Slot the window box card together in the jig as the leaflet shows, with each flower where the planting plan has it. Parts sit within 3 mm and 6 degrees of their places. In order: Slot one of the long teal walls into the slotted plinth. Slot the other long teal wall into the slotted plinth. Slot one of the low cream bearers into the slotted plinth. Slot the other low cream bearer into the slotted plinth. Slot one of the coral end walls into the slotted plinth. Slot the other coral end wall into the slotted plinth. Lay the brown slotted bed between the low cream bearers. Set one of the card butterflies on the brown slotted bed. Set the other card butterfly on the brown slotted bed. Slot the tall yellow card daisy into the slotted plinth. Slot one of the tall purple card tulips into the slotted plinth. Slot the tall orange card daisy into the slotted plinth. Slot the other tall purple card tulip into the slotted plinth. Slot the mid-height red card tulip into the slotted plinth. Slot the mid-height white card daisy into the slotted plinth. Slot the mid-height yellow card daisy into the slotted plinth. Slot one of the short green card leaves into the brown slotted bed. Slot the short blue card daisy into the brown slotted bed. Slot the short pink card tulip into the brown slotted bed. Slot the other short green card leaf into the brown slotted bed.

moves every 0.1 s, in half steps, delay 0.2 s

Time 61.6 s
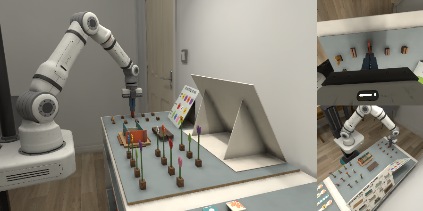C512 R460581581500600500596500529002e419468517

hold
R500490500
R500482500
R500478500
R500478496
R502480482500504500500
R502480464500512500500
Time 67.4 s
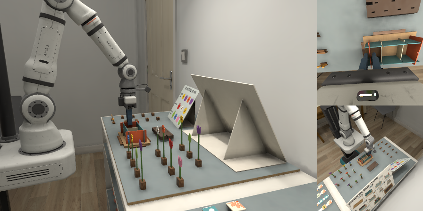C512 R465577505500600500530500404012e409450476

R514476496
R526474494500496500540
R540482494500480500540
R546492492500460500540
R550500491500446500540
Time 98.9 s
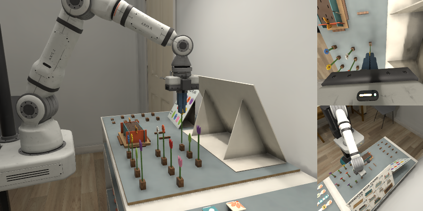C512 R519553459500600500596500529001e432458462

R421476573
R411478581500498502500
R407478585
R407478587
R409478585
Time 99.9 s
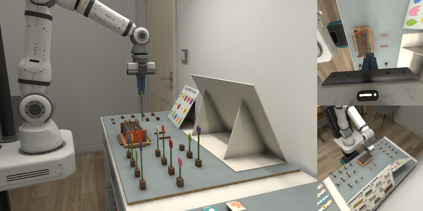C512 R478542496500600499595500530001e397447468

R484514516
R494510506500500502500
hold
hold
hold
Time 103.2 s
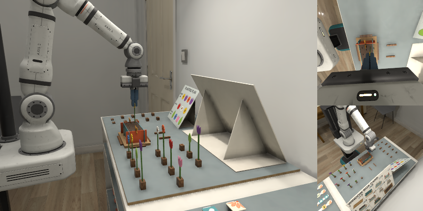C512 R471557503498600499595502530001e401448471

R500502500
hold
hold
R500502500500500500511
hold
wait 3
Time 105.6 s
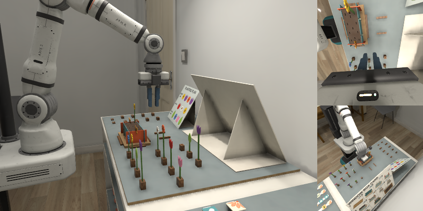C512 R495550472498600500595501530016e411450467

R579502395498500498500
R579502395
R575502399500500498500
R569502409
R559504421
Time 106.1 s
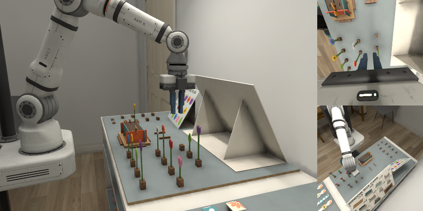C512 R516551444499600500595501530016e429456458

R547506438
R536508454498500498500
R522506470
R512506486
R504504494
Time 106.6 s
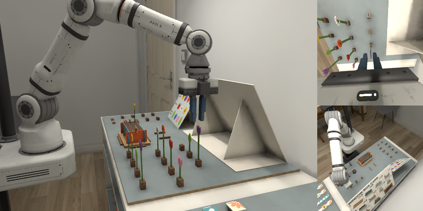C512 R529552427500600500596500530016e442465450

hold
hold
hold
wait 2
R498516502
R498532502
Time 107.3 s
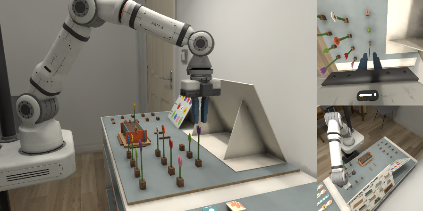C512 R530553426500600500595500530016e444466449

R498534500
R498526500
R500512500
R500504500
hold
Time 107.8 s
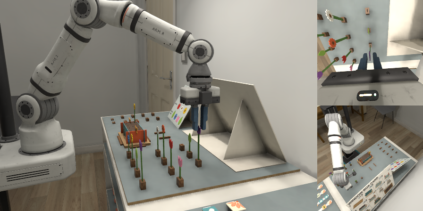C512 R529559426500600500595500530016e445467448

R498498500500500500484
R500498500
hold
hold
hold
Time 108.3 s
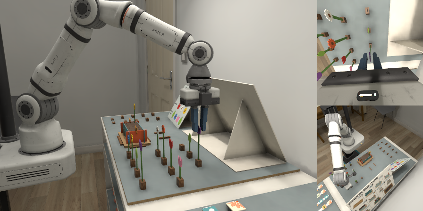C512 R529560426500600500595500530015e445467448

hold
hold
hold
R500484500
R500470500
R500464500
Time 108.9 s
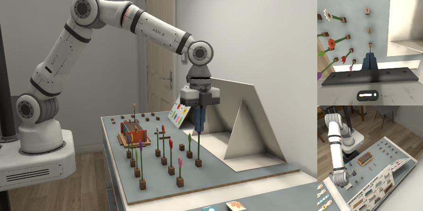C512 R529560426500600500595500530001e445467448

R498470502
R488476514
R476478530
R455478556
R439480575
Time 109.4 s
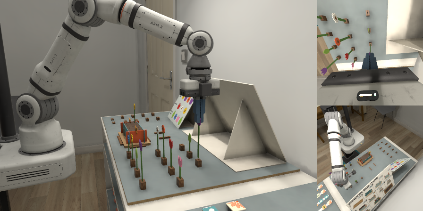C512 R529552427500600500596500530001e442465449

R425480593
R419480603
R415480607
R413480607
R413480607
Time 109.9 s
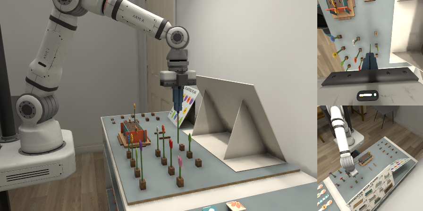C512 R512547447501600499595500530001e426455459

R415480607
R417482605
R419482603502500504500
R427488591
R439496577
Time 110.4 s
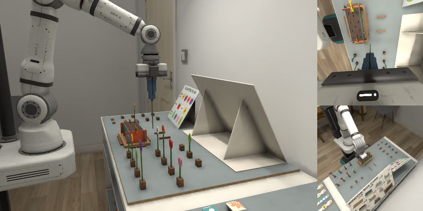C512 R489542475501600499595500530001e403448466

R453506560
R468514542
R484516522
R496512508
R500506502500500500500
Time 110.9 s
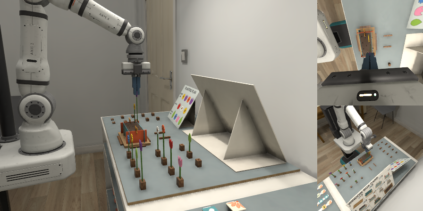C512 R474542494499600500595501530001e394447467

hold
hold
hold
hold
hold
hold
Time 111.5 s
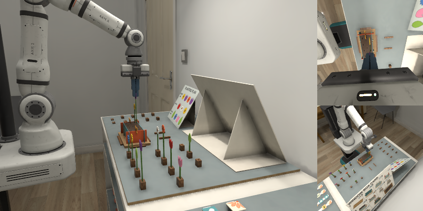C512 R474544495499600500595501530001e394447467

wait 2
R498502500
R498506498
R498506498
R500506500
R500504500
R500504500
R500504500
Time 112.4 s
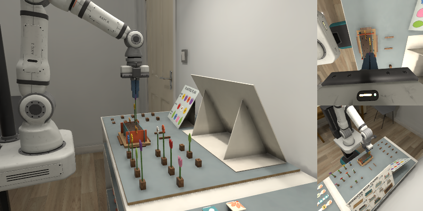C512 R474545495499600500595501530001e394447467

R500506500
hold
hold
hold
R500508500
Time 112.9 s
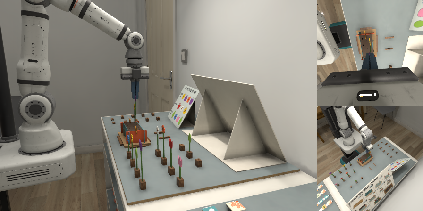C512 R474546495499600500595501530001e395447467

R502520500500500502500
R502530502
R500536502
R498536500
R500530498
R500522500
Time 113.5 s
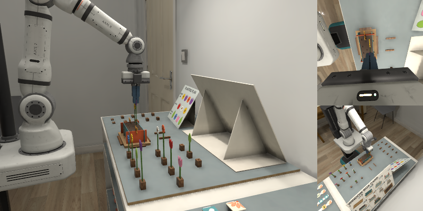C512 R474552495498600500595502530001e398447468

R500514500
R500506500
hold
hold
R500502500498500500511
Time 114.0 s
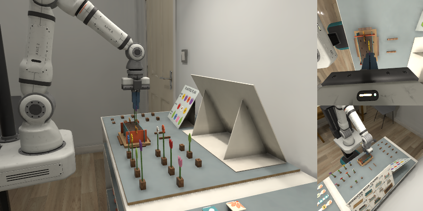C512 R474557495498600500595502530001e401448469

hold
hold
hold
hold
hold
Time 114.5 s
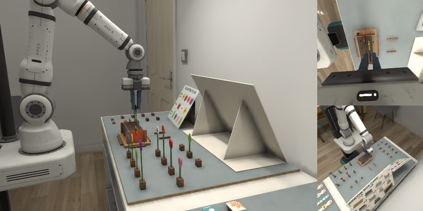C512 R474558495498600499595502530012e401448470

R500492500
R500480500
R500474500
R500474500
R502478490
R510482476
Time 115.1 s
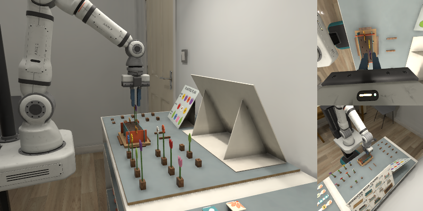C512 R474554495498600499595502530012e399447469

R521488452502500500504
R533494428
R541498406
R549502391
R551504383498500498500
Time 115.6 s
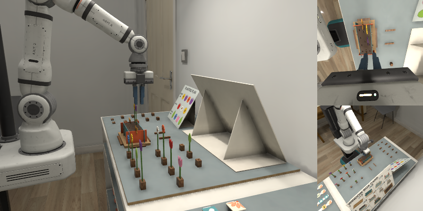C512 R479550483498600500595502530016e399447467

R553504379
R551504379
R551504381500500498500
R547504392
R539506406
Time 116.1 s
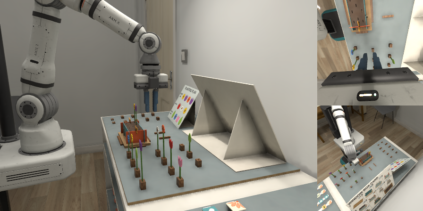C512 R493551452499600500595501530016e410449462

R533508426
R525508444
R516508464
R508508482
R504504494
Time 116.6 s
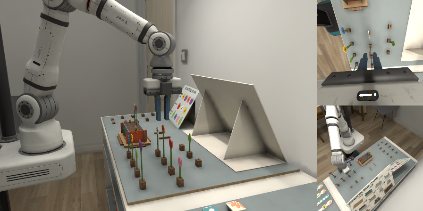C512 R502553432500600501595500530016e420453455

R500502498
hold
hold
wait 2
R498516500
R498532498
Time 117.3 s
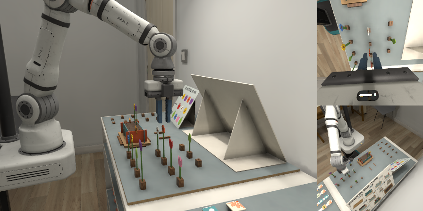C512 R502554430500600500595500530016e422454453

R498534498
R500524498
R500512500
R500504500
hold
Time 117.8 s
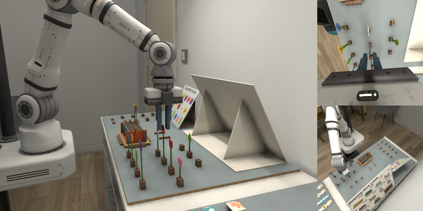C512 R502560430500600500595500530016e424455453

R500498500500500498484
hold
hold
hold
hold
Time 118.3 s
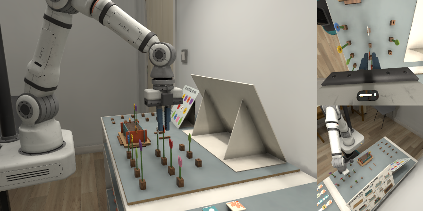C512 R502560430501600500595499530007e424455453

hold
R500486500
R500470500
R500464500
R498468502
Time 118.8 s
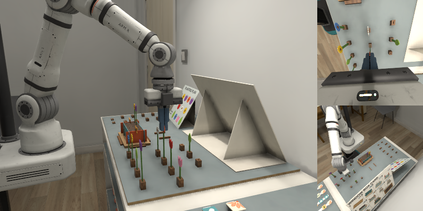C512 R502559430500600500595500530001e424455453

R494468510
R486466522
R472464546
R459466570500500502500
R445468591
